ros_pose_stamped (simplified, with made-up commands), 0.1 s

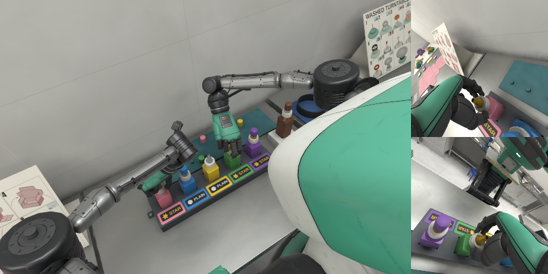R 481 -94 127, 0 1 -100, -98 22 0, 32, tips 15 23 124, 24 70 125, 7 70 125, -10 40 66, -21 39 59. L 482 176 127, 0 0 -100, -45 -89 0, 32, tips 15 -23 124, 24 -70 125, 6 -70 125, -10 -40 66, -21 -39 60. Base. Camera 45 194 776, 61 -27 -74, -50 -86 -10
right_pose: {position: {x: 0.4809, y: -0.0935, z: 0.1269}, orientation: {x: -0.624, y: 0.782, z: 0.003, w: 0.000}}
right_gripper: {position: 0.0321}
right_thumb: {thumb_x: 0.0152, thumb_y: 0.0231, thumb_z: 0.1243}
right_index: {index_x: 0.0237, index_y: 0.0702, index_z: 0.1253}
right_middle: {middle_x: 0.0067, middle_y: 0.0701, middle_z: 0.1253}
right_ring: {ring_x: -0.0098, ring_y: 0.0402, ring_z: 0.0662}
right_little: {little_x: -0.0211, little_y: 0.0391, little_z: 0.0593}
left_pose: {position: {x: 0.4815, y: 0.1756, z: 0.1265}, orientation: {x: 0.972, y: -0.233, z: 0.001, w: 0.001}}
left_gripper: {position: 0.0318}
left_thumb: {thumb_x: 0.0150, thumb_y: -0.0232, thumb_z: 0.1242}
left_index: {index_x: 0.0242, index_y: -0.0697, index_z: 0.1255}
left_middle: {middle_x: 0.0060, middle_y: -0.0704, middle_z: 0.1251}
left_ring: {ring_x: -0.0100, ring_y: -0.0401, ring_z: 0.0662}
left_little: {little_x: -0.0214, little_y: -0.0392, little_z: 0.0595}
base: {forward: 0.0000, left: 0.0000, turn_left: 0.000}

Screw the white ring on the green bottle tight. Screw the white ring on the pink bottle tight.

right_pose: {position: {x: 0.4811, y: -0.0936, z: 0.1265}, orientation: {x: -0.578, y: 0.816, z: 0.000, w: -0.002}}
right_gripper: {position: 0.0149}
right_thumb: {thumb_x: 0.0152, thumb_y: 0.0271, thumb_z: 0.1243}
right_index: {index_x: 0.0237, index_y: 0.0660, index_z: 0.1252}
right_middle: {middle_x: 0.0067, middle_y: 0.0661, middle_z: 0.1253}
right_ring: {ring_x: -0.0099, ring_y: 0.0402, ring_z: 0.0662}
right_little: {little_x: -0.0208, little_y: 0.0390, little_z: 0.0593}
left_pose: {position: {x: 0.4820, y: 0.1754, z: 0.1260}, orientation: {x: 0.958, y: -0.288, z: 0.001, w: 0.001}}
left_gripper: {position: 0.0265}
left_thumb: {thumb_x: 0.0149, thumb_y: -0.0254, thumb_z: 0.1242}
left_index: {index_x: 0.0232, index_y: -0.0697, index_z: 0.1255}
left_middle: {middle_x: 0.0060, middle_y: -0.0663, middle_z: 0.1251}
left_little: {little_x: -0.0212, little_y: -0.0391, little_z: 0.0589}
